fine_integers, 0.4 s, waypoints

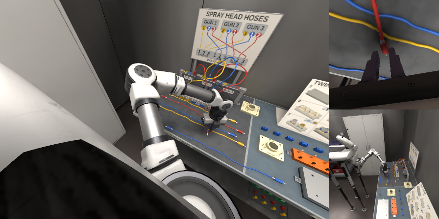R 662 8 39, -3 -2 -100, 54 -84 0, 19. Base. Camera 236 42 597, 56 36 -75, 53 -85 0
66200,779,3933,30067,8831,-485,1928,0,0,0

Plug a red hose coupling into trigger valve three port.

66994,1244,1830,30117,8901,-188,1928,16,-25,-1
